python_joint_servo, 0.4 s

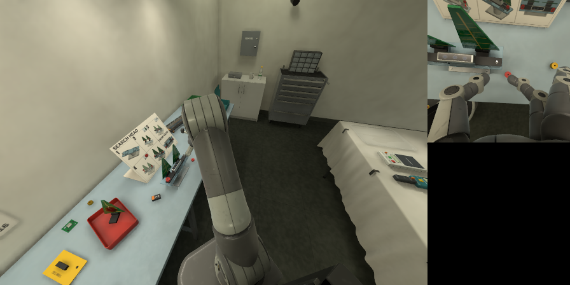R joints 2 32 -20 98 31 56 -18, 683 -86 143, 31 28 -91, 71 -71 2, 37, tips 0 -32 176, 30 119 162, 0 29 178, -30 123 158. Torso joints 755. Camera 13 115 794, 66 -38 -65, -49 -87 0
arm.servo_j([0.033, 0.567, -0.344, 1.711, 0.533, 0.970, -0.312])
arm.gripper.move(0.037)
arm.move_thumb(0.000, -0.032, 0.176)
arm.move_index(0.030, 0.119, 0.162)
arm.move_middle(0.000, 0.029, 0.178)
arm.move_ring(-0.030, 0.123, 0.158)
torso.move(0.755)

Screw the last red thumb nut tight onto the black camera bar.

arm.servo_j([0.195, 0.815, -0.228, 1.436, 0.419, 1.159, -0.656])
arm.gripper.move(0.038)
arm.move_index(0.030, 0.125, 0.157)
arm.move_ring(-0.030, 0.125, 0.157)
